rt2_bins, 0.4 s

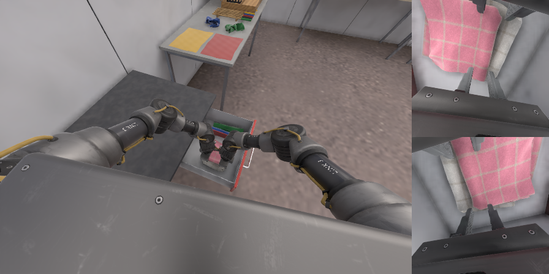R 431 -39 681, 7 -1 -100, 98 -18 7, 33. L 449 73 681, 7 -1 -100, -98 18 -7, 33. Base. Head 12 60. Camera 116 14 1523, 49 10 -87, 21 -98 0

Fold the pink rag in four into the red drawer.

0 124 129 131 129 132 128 179 124 128 130 128 133 128 180 128 128 128 128 128
